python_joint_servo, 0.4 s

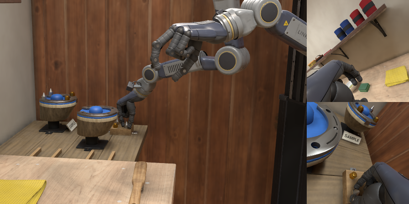R joints 48 -5 8 77 -3 -35 6, 287 -508 41, 0 0 -100, 50 -86 0, 5, tips 15 33 126, 16 61 127, 6 44 74, -10 40 66, -21 39 59. L joints -13 -13 10 129 5 -49 -1, 453 169 361, 50 -7 -87, -86 7 -50, 36, tips 15 -21 125, 24 -72 125, 6 -72 125, -10 -40 66, -21 -39 59. Torso joints 819. Base. Camera 847 976 501, -40 -89 -23, -91 41 2
right.servo_j([0.834, -0.080, 0.140, 1.336, -0.055, -0.613, 0.107])
right.gripper.move(0.005)
right.move_thumb(0.015, 0.033, 0.126)
right.move_index(0.016, 0.061, 0.127)
right.move_middle(0.006, 0.044, 0.074)
right.move_ring(-0.010, 0.040, 0.066)
right.move_little(-0.021, 0.039, 0.059)
left.servo_j([-0.228, -0.233, 0.183, 2.259, 0.093, -0.859, -0.011])
left.gripper.move(0.036)
left.move_thumb(0.015, -0.021, 0.125)
left.move_index(0.024, -0.072, 0.125)
left.move_middle(0.006, -0.072, 0.125)
left.move_ring(-0.010, -0.040, 0.066)
left.move_little(-0.021, -0.039, 0.059)
torso.move(0.819)
base.move(0.000, 0.000, 0.000)

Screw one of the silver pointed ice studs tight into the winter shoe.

right.servo_j([0.832, -0.089, 0.141, 1.382, -0.050, -0.651, 0.104])
right.gripper.move(0.000)
right.move_thumb(0.017, 0.051, 0.118)
right.move_index(0.019, 0.043, 0.119)
right.move_middle(0.006, 0.044, 0.070)
right.move_ring(-0.010, 0.040, 0.062)
right.move_little(-0.020, 0.040, 0.055)
left.servo_j([-0.228, -0.234, 0.183, 2.259, 0.094, -0.859, -0.011])
left.move_ring(-0.010, -0.040, 0.065)
